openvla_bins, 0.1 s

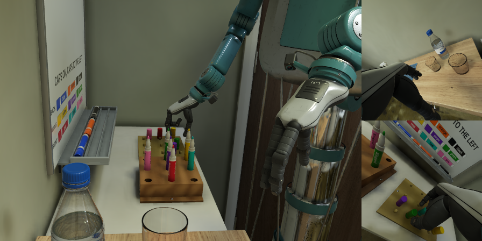R -10 43 1182, -6 95 31, -100 -6 -2, 22, tips 16 21 125, 15 72 125, 6 43 74. L 161 73 502, -6 95 30, 66 -19 72, 96, tips 15 12 123, 21 -106 124, 4 -106 125. Base. Camera 466, 6 -95 -30

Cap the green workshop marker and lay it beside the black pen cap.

127 134 129 128 128 128 44 128 133 128 128 125 128 128 128 128 128 128 128 128 128 128 255 128 128 128 128 128 128 128 128 128 128 128 128
